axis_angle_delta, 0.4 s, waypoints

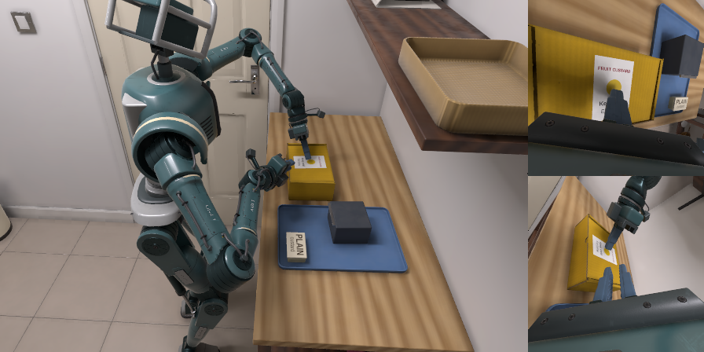R 382 -24 1027, 63 73 -27, 43 -3 90, 13. L 474 110 965, 25 -44 -86, -22 -89 39, 0. Base. Camera 204 -982 1750, 8 78 -62, 100 -9 2

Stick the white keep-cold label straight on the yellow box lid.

right position: 0.0 0.0 0.0
left position: -3.1 0.3 -0.7
base: 0.0 0.0 0.0
